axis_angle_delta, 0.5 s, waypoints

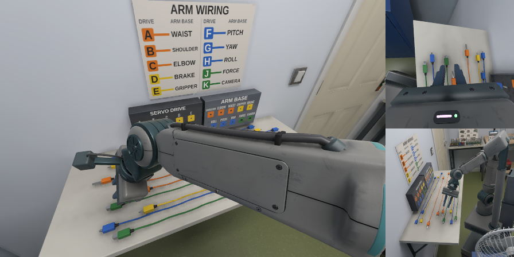R 210 369 122, 9 58 -81, 84 39 37, 22. Base. Head 6 36. Camera 10 159 464, 81 9 -58, 11 -99 0

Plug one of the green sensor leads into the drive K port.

position: -0.3 1.9 -7.4; rotation: -0.98 -0.13 -0.14 0.1; gripper: 2.2
base: 0.0 0.0 0.0
